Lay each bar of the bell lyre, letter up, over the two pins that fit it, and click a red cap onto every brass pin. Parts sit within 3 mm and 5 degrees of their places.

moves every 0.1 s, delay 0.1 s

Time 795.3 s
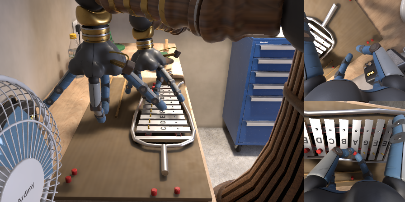C527 R499610480514598488434500425010t500487679i632500669m500516680r369500669e549556573 L467583400500600501497501400023t500521679i646500657m500479679r357500660e552514338

Rt500502499m500497498
Rt500501500m500499500
Rt500499500m500501500
Rt500498500m500502500
Rt500497499m500502499
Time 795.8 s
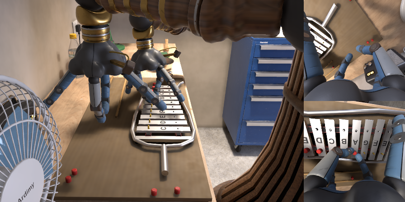C527 R499610480514598488434500425013t500486679i632500669m500518681r369500669e549556573 L467583400500600501497501400023t500521679i646500657m500479679r357500660e552514338

Rt500497500m500503500
Rt500494500i506500496m500505499r494500496
Ri510500493m500503499r490500493
Ri510500492r489500492
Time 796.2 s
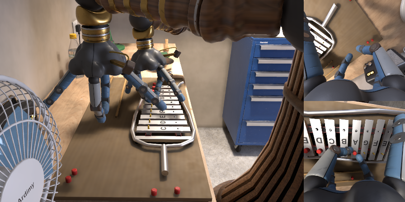C527 R499610480514598488434500425022t500480679i638500664m500522679r363500665e549556573 L467583400500600501497501400023t500521679i646500657m500479679r357500660e552514338

Rr492500494
R501497501i505500496m500499500r496500496 L504498499500502500500
R501492501i505500496r497500497 L508498496500506500500
R501484502 L513500491500512501500
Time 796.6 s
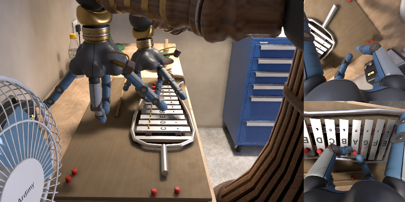C527 R499609480514598488434500425023t500479679i644500660m500521679r355500659e549556573 L468583399500600501493501400023t500521679i646500657m500479679r357500660e553514337

R501476504i502500498e485483509 L520503486500519501500
R501470511i502500498e476469523 L527508480500526500500
R501467522500500501500e478464532 L532513475500532500500
R501468533501500501500i503500497e484463538 L536519472500535500500
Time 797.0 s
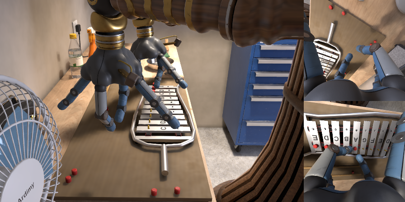C527 R499597485512599489433500425023t500479679i644500660m500521679r355500658e542546582 L479587390499600501456500410023t500521679i646500657m500479679r357500660e565512329

R502471541501500501500e493467540 L538523471499537500500
R502476547502500501500e499466543 L536527472499535500500
R502481550502500501500e506472541 L531529476500531500500
R501485551502500501500e513481537 L523529482500524500500
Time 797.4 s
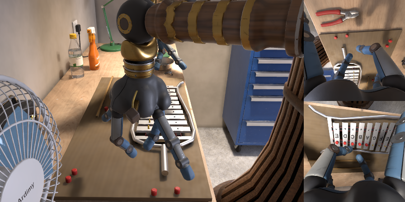C527 R500586504509599491433499425023t500479679i643500660m500521679r355500658e542532601 L494599377499600501417500444023t500521679i646500657m500479679r357500660e581510321

R501488551502500501500i504500496e517484535 L516527488500516500500
R500490552502500502500e515472539 L509522493500509500500
R501492552502500502500e517471538 L504516497
R502493552503500501500e522480533 L503509501499501500500
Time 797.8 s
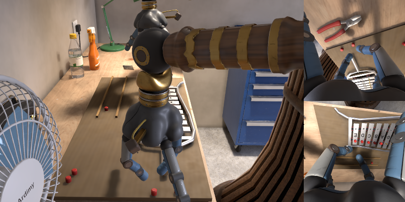C527 R500582526506600493433499425023t500479679i643500660m500521679r355500658e551523618 L498609373500600501409500459023t500521679i646500657m500479679r357500660e585513321

R502495552503500501500e526487529
R502497552502500502500e529489527 L501499501
R502498551502500502500
R502499548502500502500
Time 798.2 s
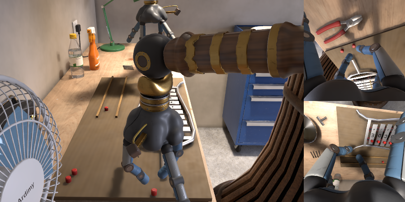C527 R500581548503600496434500425023t500479679i643500660m500521679r355500658e565518631 L498610373499600501409500459023t500521679i646500657m500479679r357500660e585513321

R501500543502501502500
R501502536502501502500
R502503529502500501500
R502504522502500501500e510495507
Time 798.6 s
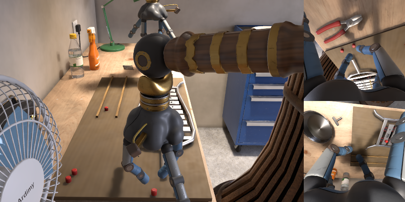C527 R501582564501600499433500426023t500479679i643500660m500521679r355500658e576516637 L498610374499600500409500459023t500521679i646500657m500479679r357500660e585513321

R501504514e506496505
R501503507
hold
R501500500
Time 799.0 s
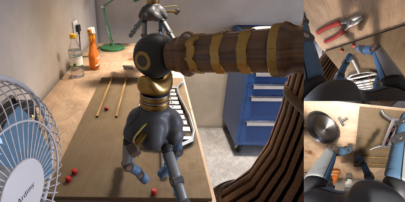C527 R501583568500600500433500426023t500479679i643500660m500521679r355500658e578515639 L498610374499600500409500459023t500521679i646500657m500479679r357500660e585513321

hold
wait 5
L501503500
L502507499
L502511499
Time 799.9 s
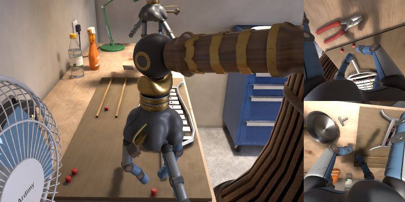C527 R501583568500600500433500426023t500479679i643500660m500521679r355500658e578515638 L498611373499600500409500459023t500521679i646500657m500479679r357500660e585514321

L502514499500499499500
L502515499
L502513499
L501510500
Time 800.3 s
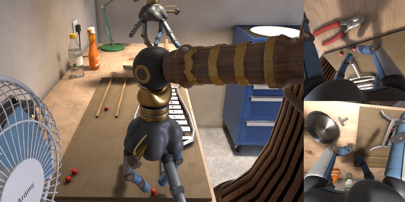C527 R501583568500600500433500426023t500479679i643500660m500521679r355500658e578515638 L499617373501600501409501458023t500521679i646500657m500479679r357500660e585517322

R501499500 L501507501
L501505501
hold
L501501500
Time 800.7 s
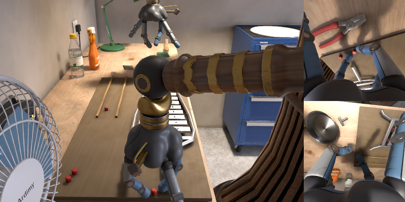C527 R501583568500600500433500426023t500479679i643500660m500521679r355500658e578515638 L499620373500600501409501458023t500521679i646500657m500479679r357500660e585518323

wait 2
Lt500496500m500505500r497500497
hold
Lt500495500m500506500
Lt500495500m499506499
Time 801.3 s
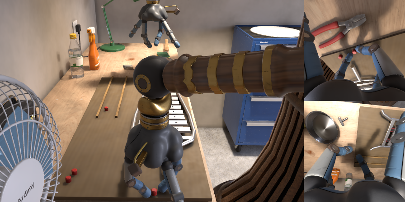C527 R501583568500600500433500426023t500479679i643500660m500521679r355500658e578515638 L499620373501600501409501458017t500518679i646500657m501481680r357500661e585518323

Lt500495500m499507499
Lt500495500m499507499
Lt500499499m499504498
Lt500498498i497500503m499508496r499500499
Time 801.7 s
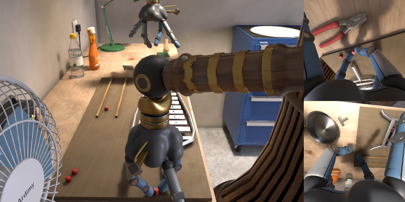C527 R501583568500600500433500426023t500479679i643500660m500521679r355500658e578515638 L499620373501600501409501458011t500513680i646500657m501483681r358500661e585518323

Li494500505r501500501
L500501498t500496499i494500505m499509496r502500502
L500498499i495500504r502500501
L500493499t500496498i494500504m500507497r502500502
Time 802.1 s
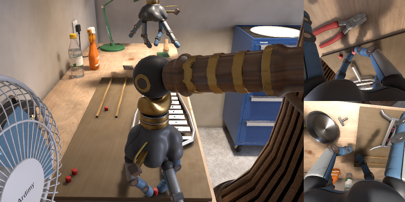C527 R501583568500600500433500426023t500479679i643500660m500521679r355500658e578515638 L499620373501600501409501458010t500514679i640500662m500484680r360500663e585518323

L501486502i494500504r502500501
L501479507i494500504m501506497r504500503
L500476518
L499477531r504500503
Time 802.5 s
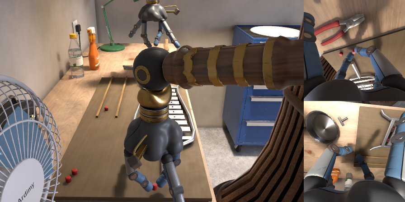C527 R501583568500600500433500426023t500479679i643500660m500521679r355500658e578515638 L498614375500600500409500458010t500514679i634500667m500484680r364500666e584515322

L498481541
L497485548
L497489551
L498492552
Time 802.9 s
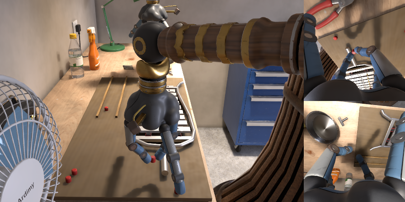C527 R501583568500600500433500426023t500479679i643500660m500521679r355500658e578515638 L497606393500600500409500458010t500514679i633500668m501484680r367500668e573517327

L498495551e465508520
L498497551
L498499548
L499501544
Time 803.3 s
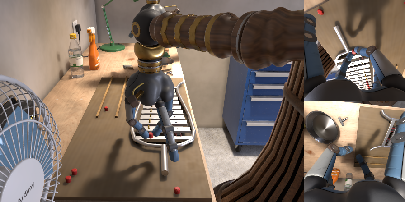C527 R501583568500600500433500426023t500479679i643500660m500521679r355500658e578515638 L496604416500600500409500458010t500514679i633500668m501484680r367500668e559521336

L499502536
L499503529
L500504521
L501505513
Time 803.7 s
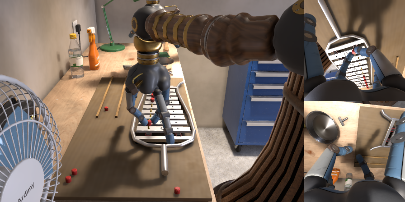C527 R501583568500600500433500426023t500479679i643500660m500521679r355500658e578515639 L496606431501600500409501458010t500514679i633500668m501484680r367500668e551524344

L501504506
L501502502
hold
hold
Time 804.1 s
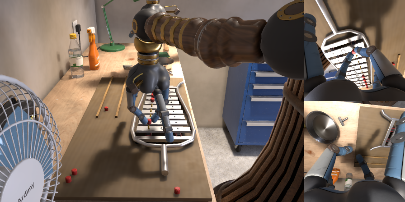C527 R501583568500600500433500426023t500479679i643500660m500521679r355500658e578515639 L496607434500600500409501458010t500514679i633500668m501484680r367500668e550525345

hold
hold
L500500499
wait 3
L501500499500501501500
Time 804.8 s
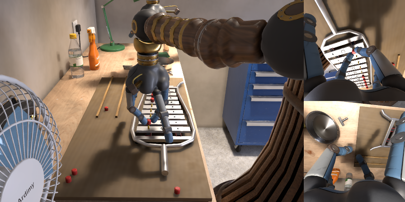C527 R501583568500600500433500426023t500479679i643500660m500521679r355500658e578515639 L495607433500600500409501458010t500514679i633500668m501484680r367500668e550525345

L501500499499501501500
L501501499
L501503499
L501505499
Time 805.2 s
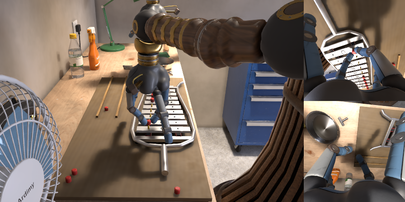C527 R501583568500600500433500426023t500479679i643500660m500521679r355500658e578515639 L495608433500600499409499459010t500514679i633500668m501484680r367500668e550525345

L501505500
L501504500
L501505500
Lt500495498i499500501m498505498r501500500
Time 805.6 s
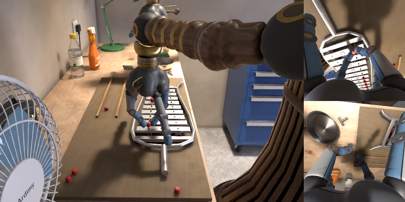C527 R501583568500600500433500426023t500479679i643500660m500521679r355500658e578515638 L495610433500600500409500459010t500514679i633500668m501484680r367500668e551526346

hold
hold
Lm501507497
Lt500497498m501505497
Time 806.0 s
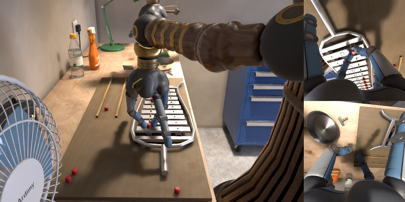C527 R501583568500600500433500426023t500479679i643500660m500521679r355500658e578515639 L495611433500600500409500459010t500513679i632500669m500484680r368500668e551526346

Lt500499499m500502499
Lt500501500m500499500
Lt500501500m500499500
Lt500502500m500498500
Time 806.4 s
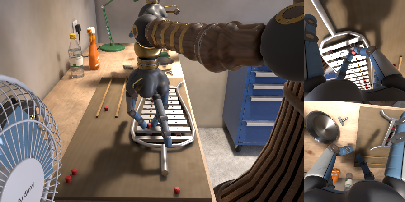C527 R501583568500600500433500426023t500479679i643500660m500521679r355500658e578515639 L495611433500600500409500459013t500514679i632500669m500482681r368500668e551526346

Lt500503500m500498500
Lt500506500i503500498m500495499r498500499
Lt500506500i508500494m500496499r492500495
Li511500492m500498499r490500493
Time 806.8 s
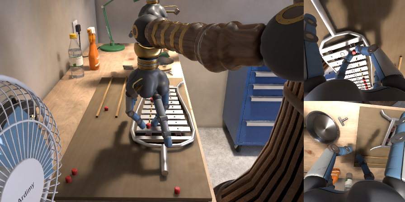C527 R501583568500600500433500426023t500479679i643500660m500521679r355500658e578515639 L495611433500600499409499459022t500520679i635500667m500479680r364500666e551526346

Li510500492r492500493
Li506500495r495500496
L502495499i502500498r495500496
L502489498i504500496r495500496
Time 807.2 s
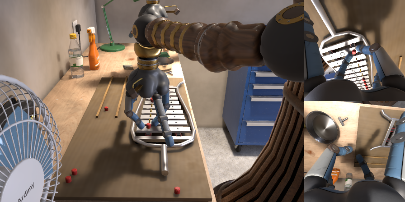C527 R501583568500600500433500426023t500479679i643500660m500521679r355500658e578515639 L495610433500600499409499459024t500522679i643500661m500478679r357500661e551526346

L504486491r497500497
L507487482i505500496
L510490470r498500498
L512493461i503500497r496500496
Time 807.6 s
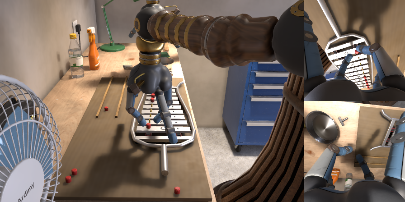C527 R501583569500600500433500426023t500479679i643500660m500521679r355500658e578515639 L497605426499600499409499459024t500522679i646500658m500478679r357500660e556523339

L514496455
L515498452
L516499451
L516501452
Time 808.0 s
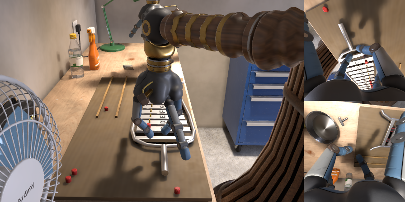C527 R501583568500600500433500426023t500479679i643500660m500521679r355500658e578515639 L503604405499600500409499459024t500522679i646500657m500478679r357500660e572517327

L515502453
L515503454
L514504458
L512505464
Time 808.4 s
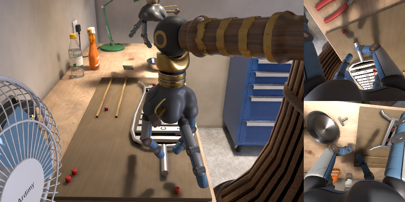C527 R501583568500600500433500426023t500479679i643500660m500521679r355500658e578515638 L509605385499600500409499459024t500522679i646500657m500478679r357500660e588512320

L510506471
L507507478
L505507487
L503506493
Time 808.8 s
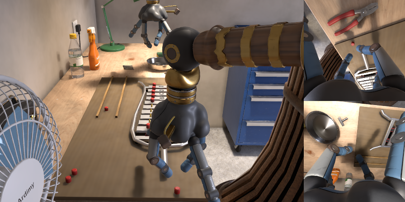C527 R501583568500600500433500426023t500479679i643500660m500521679r355500658e578515638 L512609375500600500409500459024t500522679i646500657m500478679r357500660e595510318

L502503498
L502501500
hold
hold
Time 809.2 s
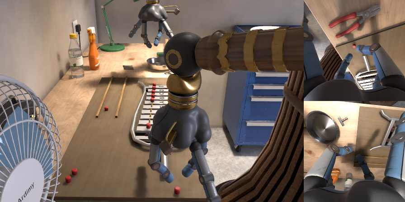C527 R501583568500600500433500426023t500479679i643500660m500521679r355500658e578515638 L512610374500600500409500459024t500522679i646500657m500478679r357500660e596511318

hold
hold
hold
L501499501
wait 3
L501502500501500500500
L501507500
L501511499
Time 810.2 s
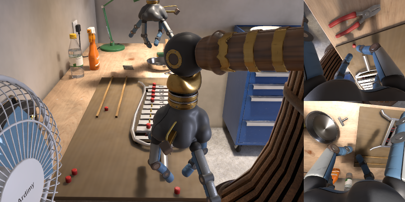C527 R501583568500600500433500426023t500479679i643500660m500521679r355500658e578515638 L512611374500600500409500459024t500522679i646500657m500478679r357500660e596512318

L501514500
L501515500
L501514500
L501510500
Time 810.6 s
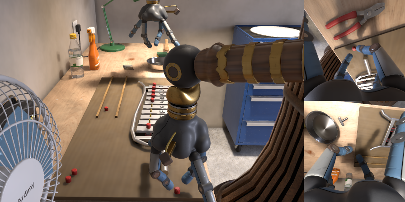C527 R501583568500600500433500426023t500479679i643500660m500521679r355500658e578515638 L512617374500600501409500459024t500522679i646500657m500478679r357500660e595515319

L501507500500499500500
L501505500
L501503501
hold
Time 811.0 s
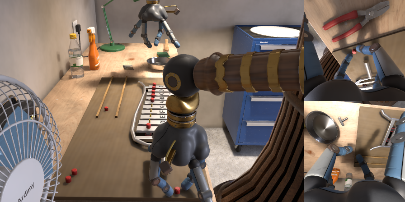C527 R501583568500600500433500426023t500479679i643500660m500521679r355500658e578515638 L512620374500600501409500458024t500521679i646500657m500478679r357500660e595516320

Lm500501500
R501500500
hold
Lt500497500m500504500r497500497
Lt500495500m500506500
Lt500494500
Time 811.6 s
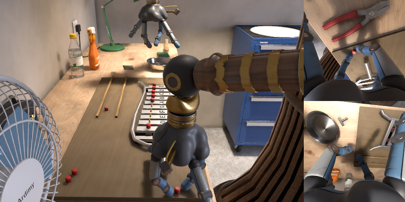C527 R501583568500600500433500426023t500479679i643500660m500521679r355500658e578515638 L513620374500600501409501458019t500519679i646500657m501480680r357500661e595516320

Lt500494500m499507499
Lt500494500m499508499
Lt500494500m499508499
Lt500497498i499500501m499505497r497500497
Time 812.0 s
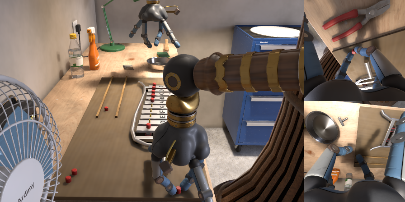C527 R501583568500600500433500426023t500479679i643500660m500521679r355500658e578515638 L513620375501600501409501458011t500514681i646500657m501484681r358500661e595516320

Lt500496496i494500505m499507495r500500499
Lt500497497i493500506r502500501
Li492500506r501500501
L500499499i492500506r499500499
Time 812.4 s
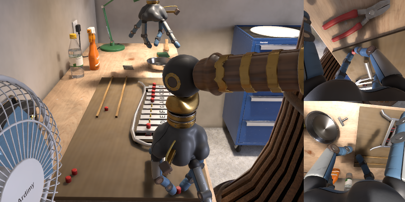C527 R501583568500600500433500426023t500479679i643500660m500521679r355500658e578515638 L513620375501600501409501458010t500514679i640500663m500484679r363500666e595516320

L501495499i493500505m500506497r498500498
L501489500
L500481504i497500502r503500502
L499476510r505500504
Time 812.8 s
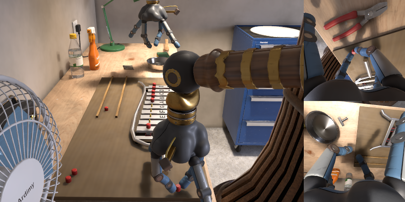C527 R501583568500600500433500426023t500479679i643500660m500521679r355500658e578515638 L512616375500600501409500458010t500514679i633500668m500484679r362500664e595514319

L496475522
L492477533
L490481542r501500500
L489485547
